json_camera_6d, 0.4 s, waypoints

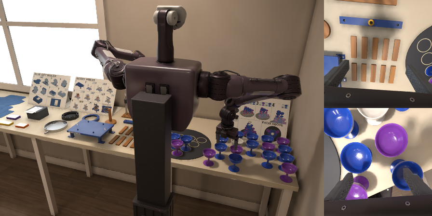R 368 208 1374, 11 85 52, 77 26 -59, 96. L -163 -75 1674, 0 91 41, 94 13 -30, 110. Base. Camera 877, -1 -91 -41
{"right": {"position": [0.368, 0.208, 1.374], "rotation": [0.631, -0.465, 0.621, 0.768, 0.257, -0.587], "gripper": 0.096}, "left": {"position": [-0.163, -0.075, 1.674], "rotation": [0.328, -0.384, 0.863, 0.945, 0.129, -0.301], "gripper": 0.110}, "base": [0.000, 0.000, 0.000]}

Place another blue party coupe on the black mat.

{"right": {"position": [0.409, 0.242, 1.323], "rotation": [0.476, -0.538, 0.695, 0.873, 0.194, -0.448], "gripper": 0.096}, "left": {"position": [-0.163, -0.075, 1.674], "rotation": [0.328, -0.386, 0.862, 0.945, 0.129, -0.301], "gripper": 0.110}, "base": [0.000, 0.000, 0.000]}
